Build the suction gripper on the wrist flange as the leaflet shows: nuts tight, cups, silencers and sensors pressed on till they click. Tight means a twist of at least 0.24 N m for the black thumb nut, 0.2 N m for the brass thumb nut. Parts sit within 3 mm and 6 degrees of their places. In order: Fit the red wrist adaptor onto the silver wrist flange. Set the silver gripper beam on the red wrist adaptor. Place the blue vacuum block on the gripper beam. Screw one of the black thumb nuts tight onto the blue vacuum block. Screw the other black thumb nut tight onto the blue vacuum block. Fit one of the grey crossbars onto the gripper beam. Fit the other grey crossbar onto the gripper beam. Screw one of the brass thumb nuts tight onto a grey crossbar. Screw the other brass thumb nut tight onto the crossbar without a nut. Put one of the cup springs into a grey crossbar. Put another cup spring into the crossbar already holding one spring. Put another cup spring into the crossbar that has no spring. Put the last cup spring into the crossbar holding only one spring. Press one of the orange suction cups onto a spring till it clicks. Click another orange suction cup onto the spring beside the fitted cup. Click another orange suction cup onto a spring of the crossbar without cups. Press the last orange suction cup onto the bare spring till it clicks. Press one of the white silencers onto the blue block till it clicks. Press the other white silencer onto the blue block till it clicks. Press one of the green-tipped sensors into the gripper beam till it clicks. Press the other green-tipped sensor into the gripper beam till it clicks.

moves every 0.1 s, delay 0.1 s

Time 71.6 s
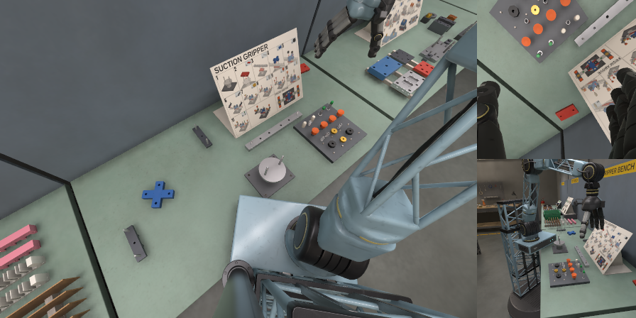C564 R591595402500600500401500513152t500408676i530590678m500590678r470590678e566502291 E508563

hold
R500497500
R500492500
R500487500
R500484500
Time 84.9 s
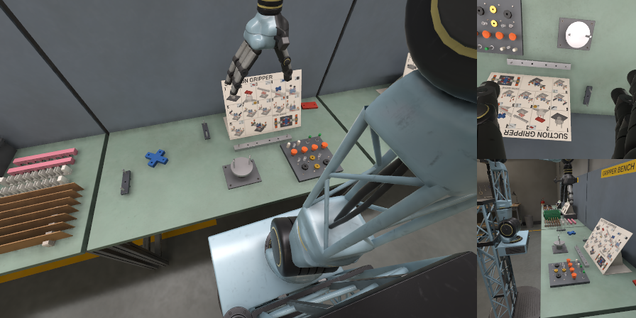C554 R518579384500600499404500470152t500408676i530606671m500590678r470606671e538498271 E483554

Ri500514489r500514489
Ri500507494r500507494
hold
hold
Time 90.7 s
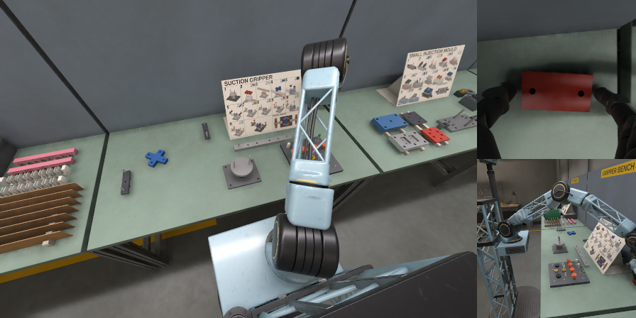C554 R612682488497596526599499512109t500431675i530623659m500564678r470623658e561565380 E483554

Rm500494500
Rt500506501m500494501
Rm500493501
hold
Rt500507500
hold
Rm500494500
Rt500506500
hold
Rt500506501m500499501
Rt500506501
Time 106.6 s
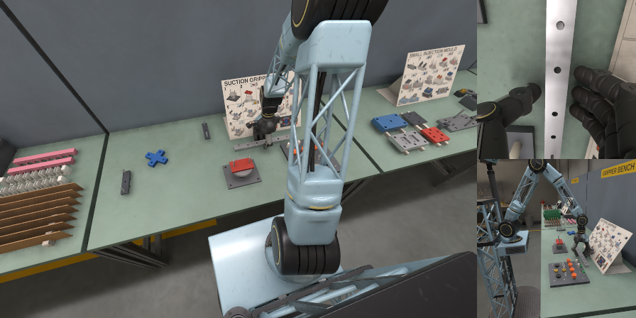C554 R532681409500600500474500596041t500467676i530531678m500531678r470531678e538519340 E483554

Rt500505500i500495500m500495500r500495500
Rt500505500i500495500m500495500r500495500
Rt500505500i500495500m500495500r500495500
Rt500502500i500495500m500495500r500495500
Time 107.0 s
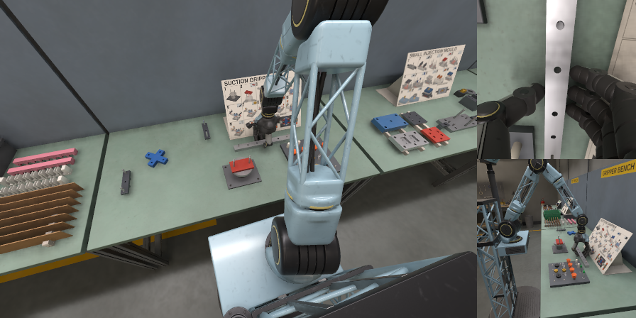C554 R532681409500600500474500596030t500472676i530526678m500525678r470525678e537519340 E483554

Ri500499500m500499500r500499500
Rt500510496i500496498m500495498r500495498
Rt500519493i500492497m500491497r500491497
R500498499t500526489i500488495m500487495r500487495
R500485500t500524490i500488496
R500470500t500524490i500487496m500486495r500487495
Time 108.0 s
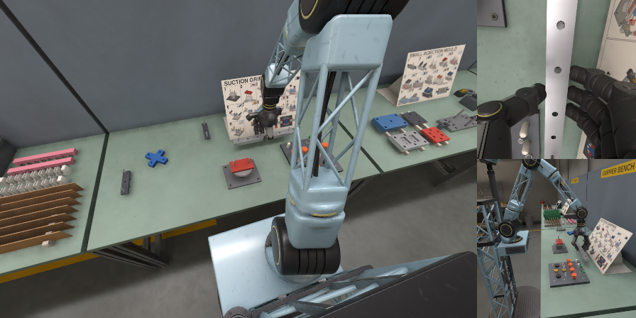C554 R531666407500600500474500596024t500475675i530523678m500523678r470523678e537512327 E483554

R478469466
R475477462
R474483458
R474485457
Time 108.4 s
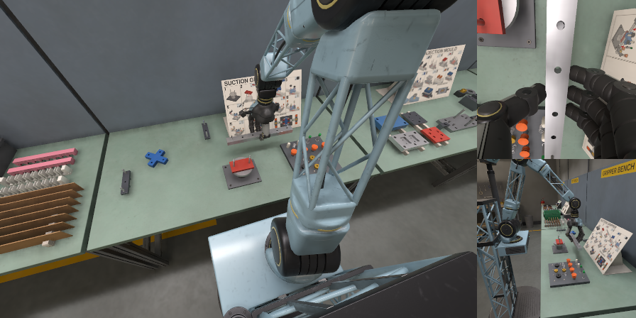C554 R523652394500600501474499596024t500475675i530523678m500523678r470523678e536504309 E483554

R473486457
R473486458
R473486458
R475487459
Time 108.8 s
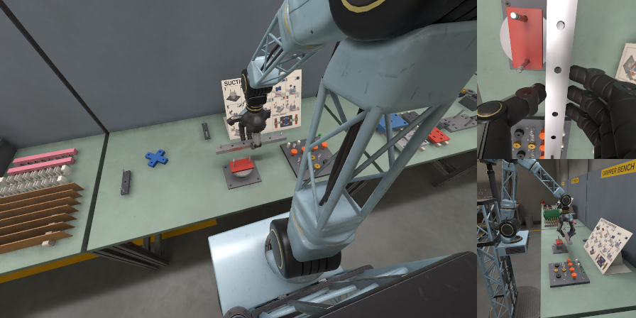C554 R512646376500600501474499596024t500475675i530523678m500523678r470523678e535500292 E483554

R480495467
R486503478
R493506489
R497503496
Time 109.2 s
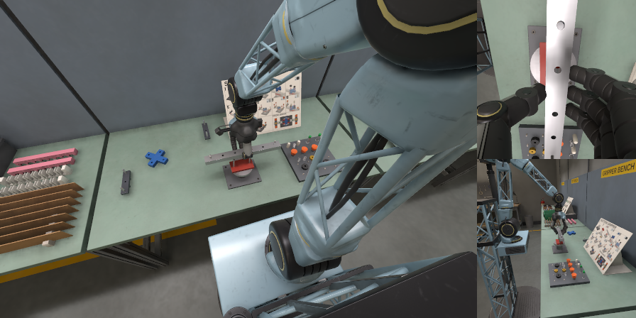C554 R504645363501600501474499596024t500475675i530523678m500523678r470523678e535499281 E483554

hold
hold
hold
hold
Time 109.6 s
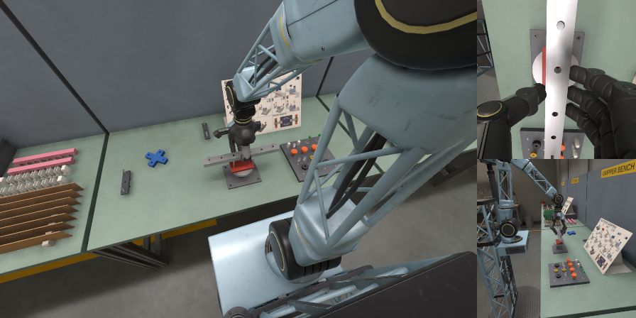C554 R503646362500600500474500596024t500475675i530523678m500523678r470523678e535499282 E483554

R500499500500499501500
R501501500
R501502499
R501503499501500500500
R500504500
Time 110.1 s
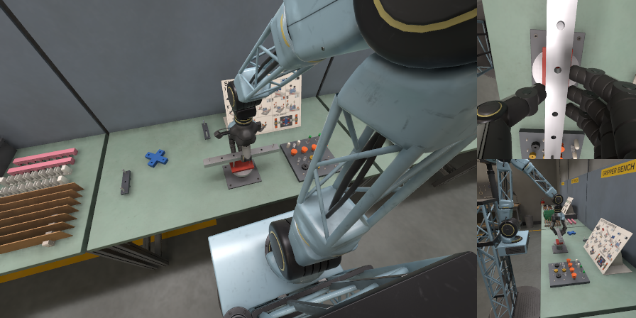C554 R503647361499600500473500596024t500475675i530523678m500523678r470523678e535499282 E483554

R500504500
R500504500
R500504500
R500504500
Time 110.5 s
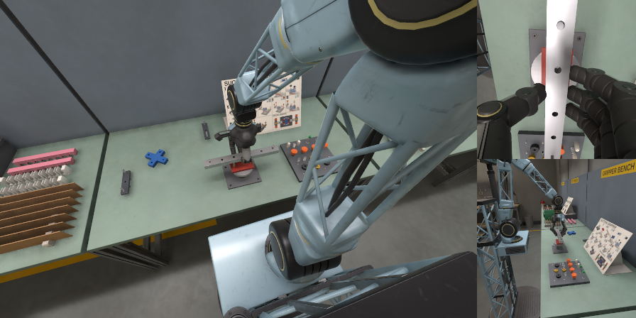C554 R503649361499600501473499596024t500475675i530523678m500523678r470523678e535499283 E483554

R500504500
R500504499
R500498500
R500498500
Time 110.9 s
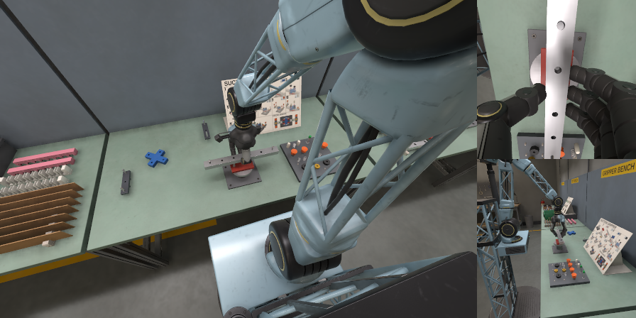C554 R503651362499600501473499596024t500476675i530523678m500523678r470523678e534499285 E483554

hold
hold
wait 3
R501499499
R501500499500500501500
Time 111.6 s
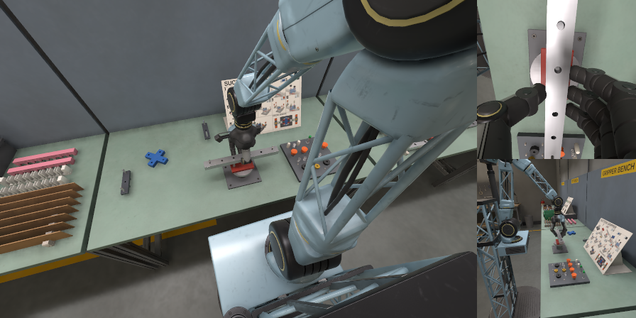C554 R503651361499600501473499596024t500475675i530523678m500523678r470523678e534499285 E483554

hold
hold
hold
R500498501
hold
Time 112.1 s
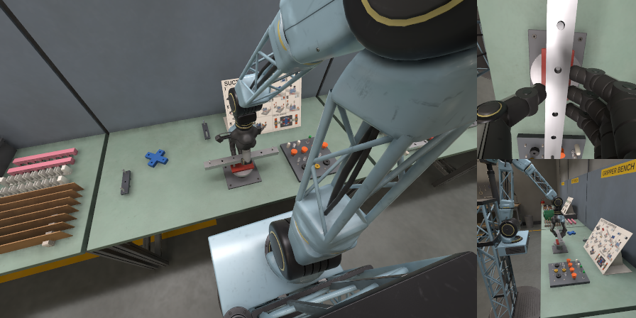C554 R503651361499600501473499596024t500475675i530523678m500523678r470523678e535499285 E483554

R499499500
R499499499
R500499499
Rt500523491r500487496
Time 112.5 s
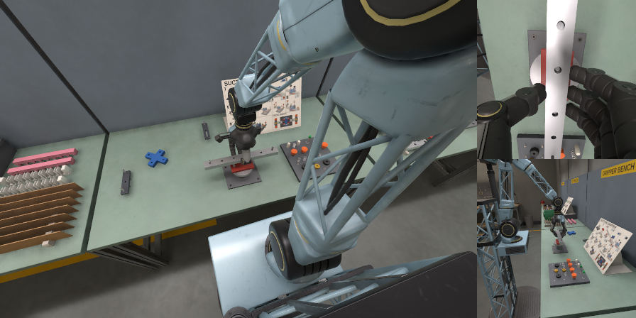C554 R503651361499600501473499596024t500476675i530523678m500523678r470523678e534499285 E483554

R501499500
R500501500
R500503500
R500504500
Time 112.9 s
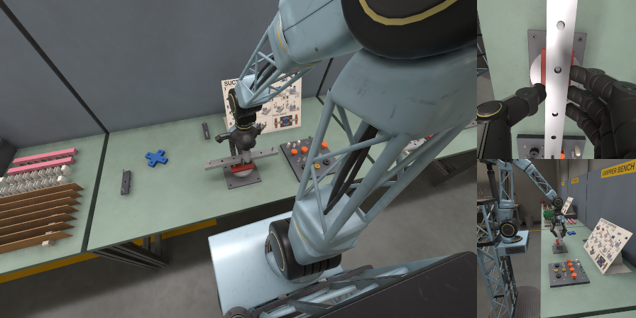C554 R503652361499600501473498596024t500475675i530523678m500523678r470523678e534499286 E483554

R500505500
R500505499
R500504500
R500503500
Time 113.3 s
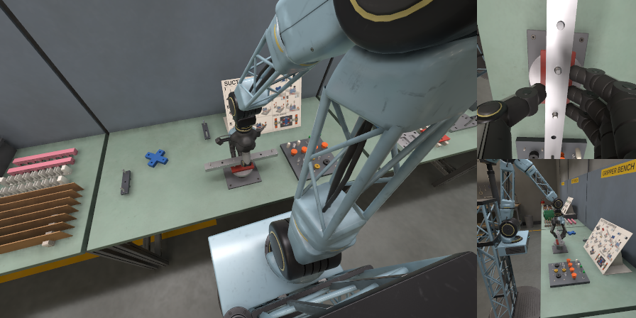C554 R503655361499600501473499596024t500475675i530523678m500523678r470523678e534500288 E483554

R501504500
R500504500
R500504500
R500504500
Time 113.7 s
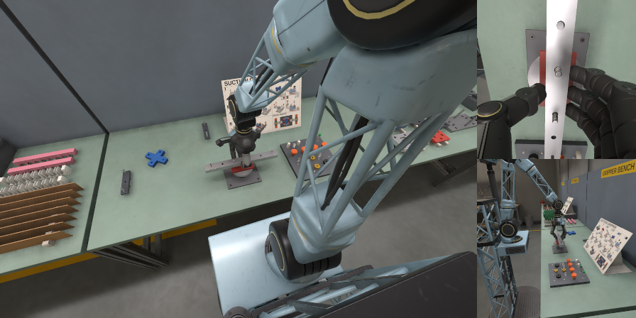C554 R503657361499600501473499596024t500475675i530523678m500523678r470523678e533500290 E483554

R500504500
R500504500
R500504499
R501505499
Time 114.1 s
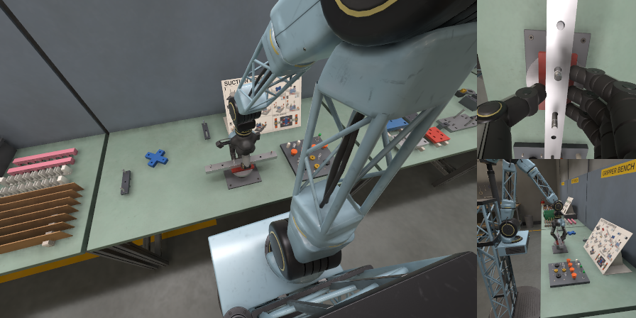C554 R503659361499600501473499596024t500475675i530523678m500523678r470523678e533500293 E483554

R501504500
R500502500
hold
hold
R500502500t500519494i500494498m500489497r500494498
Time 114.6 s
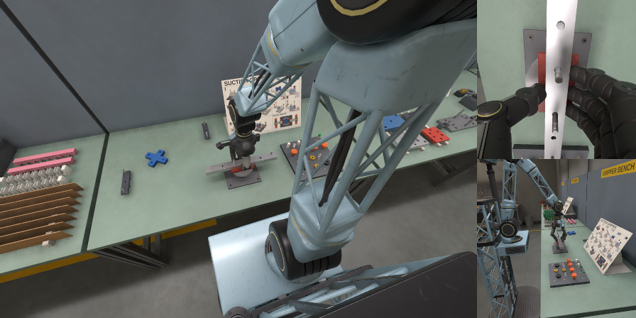C554 R503661361499600501473498596024t500475675i530523678m500523678r470523678e532501294 E483554

Rt500502503i500516505m500506503r500508503
Rt500470509i500553504m500528506r500559503
Rt500447506i500585489m500556503r500591486
Rt500439498i500574481m500558498
Rt500456493m500539494
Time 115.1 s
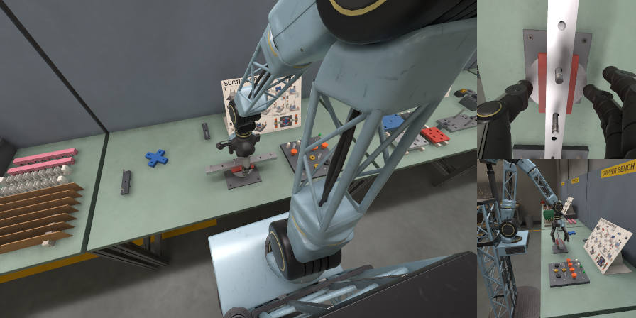C554 R503661361499600501473498596097t500442685i530588679m500562685r470592678e532501294 E483554

Ri500516490m500519495r500516489
Rt500488495i500514489r500513490
Rt500493497m500503499
R496497499t500500498m500497499
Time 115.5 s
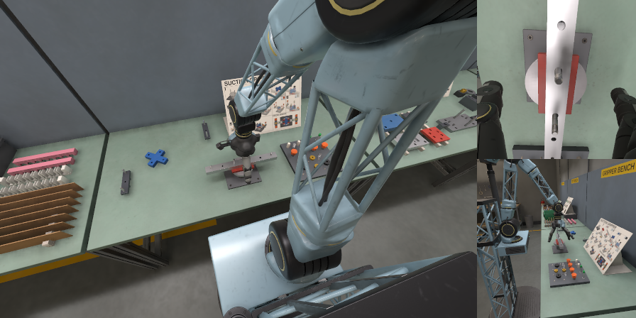C554 R503661361499600501473498596152t500410677i530620661m500590679r470621660e532501295 E483554

R488492497t500505499m500493499
R475491494500499500500t500509499m500491499
R460497491500498500500t500510500m500491500
R449504489t500510500m500491500
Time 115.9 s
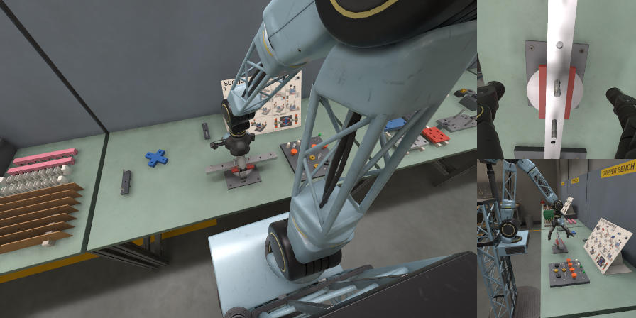C554 R496659360499600501472498596142t500416676i530624657m500581678r470624657e531501293 E483554

R445508488499498500500t500508500m500490500
R445508488499497500500t500507499m500489500
R445508490t500506499m500489500
R445508492500498501500t500506499m500489500
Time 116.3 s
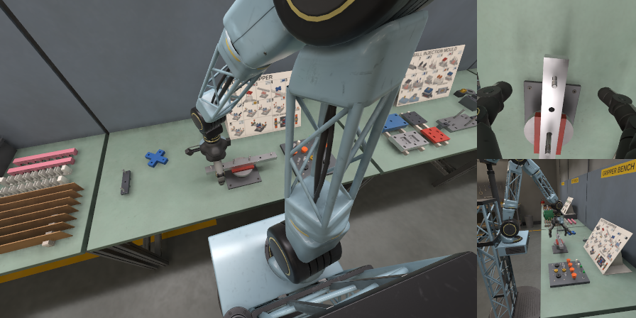C554 R473661355500600500469500595120t500426676i530624657m500569678r470624657e524503299 E483554

R445508496500498501500t500507500m500489500
R445507501500497501500t500508500m500489500
R444508506t500509500m500489500
R445508511500498501500t500509500m500488500
